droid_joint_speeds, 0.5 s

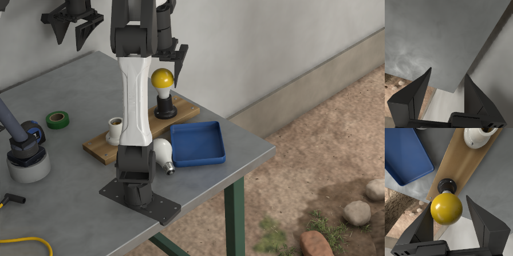R joints 27 23 78 79 89 0, 353 -147 915, -1 1 -100, -46 89 1, 75. L joints 11 28 71 85 90 11, 389 225 918, -6 2 -100, 0 100 2, 75. Camera -745 -1097 1771, 65 51 -57, 58 -81 -6

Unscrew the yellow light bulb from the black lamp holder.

[-0.21, -0.09, 0.18, -0.03, 0.00, 2.01, 0.00, 0.00, 0.00, 0.00, 0.00, 0.00, 0.00, 0.00]
